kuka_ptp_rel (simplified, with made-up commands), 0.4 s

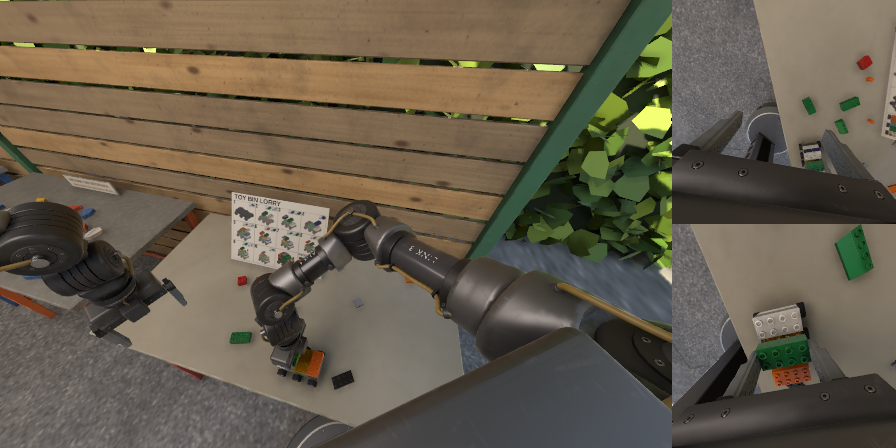R joints 73 -7 -115 94 -68 -19 -45, 361 18 102, 0 0 -100, 82 -57 0, 63. L joints 110 38 -128 115 -61 4 -166, 473 295 294, 0 0 -100, 52 -85 0, 110. Torso joints 895. Base. Camera 128 -27 815, 68 -24 -70, -33 -94 0

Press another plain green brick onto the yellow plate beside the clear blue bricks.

R: PTP_REL {A1 -1.24, A2 -0.23, A3 -1.13, A4 -2.08, A5 1.50, A6 -0.45, A7 -1.73}
R: GRIP(51.3)
L: PTP_REL {A1 -0.05, A2 0.01, A3 -0.02, A4 -0.01, A5 0.03, A6 -0.05, A7 -0.02}
